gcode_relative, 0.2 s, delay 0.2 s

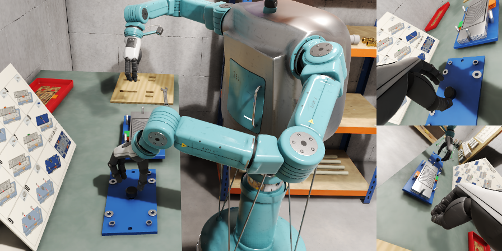R 419 -282 132, 0 1 -100, 56 83 0, 0, tips 14 39 123, 22 48 125, 4 50 125. L 582 183 60, 1 0 -100, -50 87 -1, 45, tips 15 -17 125, 23 -77 126, 7 -77 125. Base. Camera 799 901 635, -40 -78 -49, -90 43 5

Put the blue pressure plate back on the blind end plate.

T2 G91 G1 X-0.1 Y0.3 Z-12.9
